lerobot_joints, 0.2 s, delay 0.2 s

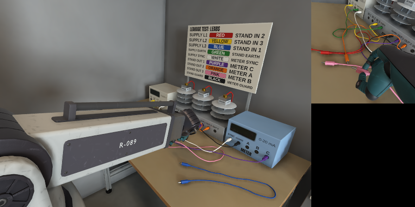R joints 0 74 55 37 -53 -31, 623 120 70, -20 32 -93, 93 37 -6, 0, tips 18 36 104, 19 58 103, 7 32 69, -8 28 64, -17 31 56. Torso joints 702. Base. Camera 61 -284 557, 69 62 -38, 67 -74 1
{"j1.pos": 0.0, "j2.pos": 74.3, "j3.pos": 55.2, "j4.pos": 37.1, "j5.pos": -53.4, "j6.pos": -31.0, "grip.pos": 0, "thumb_x.pos": 17.6, "thumb_y.pos": 36.5, "thumb_z.pos": 104.1, "index_x.pos": 19.3, "index_y.pos": 58.1, "index_z.pos": 103.3, "middle_x.pos": 6.8, "middle_y.pos": 32.2, "middle_z.pos": 69.2, "ring_x.pos": -7.7, "ring_y.pos": 28.3, "ring_z.pos": 63.7, "little_x.pos": -17.1, "little_y.pos": 30.8, "little_z.pos": 56.1, "t1.pos": 701.7, "forward.pos": 0.0, "left.pos": 0.0, "turn_left.pos": 0.0}

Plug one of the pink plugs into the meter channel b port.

{"j1.pos": 2.5, "j2.pos": 73.9, "j3.pos": 43.8, "j4.pos": 24.3, "j5.pos": -40.5, "j6.pos": -3.7, "grip.pos": 0, "thumb_x.pos": 20.6, "thumb_y.pos": 55.0, "thumb_z.pos": 91.6, "index_x.pos": 22.8, "index_y.pos": 42.3, "index_z.pos": 91.9, "middle_x.pos": 6.7, "middle_y.pos": 32.1, "middle_z.pos": 69.5, "ring_x.pos": -7.9, "ring_y.pos": 28.5, "ring_z.pos": 62.9, "little_x.pos": -15.9, "little_y.pos": 30.8, "little_z.pos": 56.6, "t1.pos": 701.7, "forward.pos": 0.0, "left.pos": -0.1, "turn_left.pos": 0.0}
